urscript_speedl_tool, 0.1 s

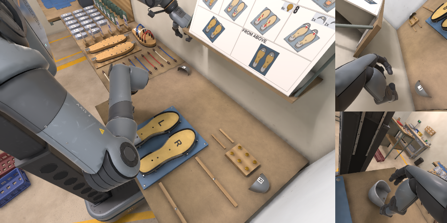R -239 621 501, 0 100 0, -94 0 34, 71, tips 17 3 124, 28 90 125, 6 91 125, -13 41 66. L 54 472 796, 15 98 15, -80 3 60, 12, tips 17 -26 107, 26 -66 109, 6 -44 75, -13 -40 66. Base. Camera 1529, -5 79 60, 100 6 0

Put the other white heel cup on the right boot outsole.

speedl(in_tool([0.016, 0.002, 0.071, 0.01, 0.04, 0.00]), a=5) # right
rq_move(65) # right
set_thumb([0.000, 0.000, 0.000]) # right
set_index([0.000, 0.000, 0.000]) # right
set_middle([0.000, 0.000, 0.000]) # right
set_ring([0.000, 0.000, 0.000]) # right
speedl(in_tool([0.000, 0.000, 0.000, 0.00, 0.00, 0.00]), a=5) # left
rq_move(222) # left
set_thumb([0.000, 0.000, 0.000]) # left
set_index([0.000, 0.000, 0.000]) # left
set_middle([0.000, 0.000, 0.000]) # left
set_ring([0.000, 0.000, 0.000]) # left
set_base([0.000, 0.000, 0.00])
